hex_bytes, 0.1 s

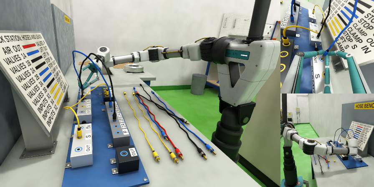R -298 270 785, -24 51 -82, -96 -2 27, 6, tips 0 -16 198, 5 4 197, -5 3 197. Base. Camera 354, 2 35 94, 100 -6 0

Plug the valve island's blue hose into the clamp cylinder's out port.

7F280A801800800800DFE800800800800800800800800800800800800
